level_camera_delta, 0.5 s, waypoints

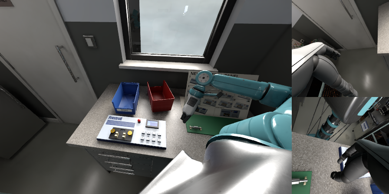R 220 438 323, 8 99 9, -69 12 -72, 17, tips 15 24 125, 15 68 126, 7 44 74. L -486 215 30, 0 100 0, 60 0 -80, 96, tips 15 12 123, 21 -106 124, 4 -106 125. Base. Head -37 41. Camera 567, 0 66 75, 100 0 0

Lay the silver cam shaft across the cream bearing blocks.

R579557513488433505499t500500500i500500500m500500499 L500501500500500500500 E502499
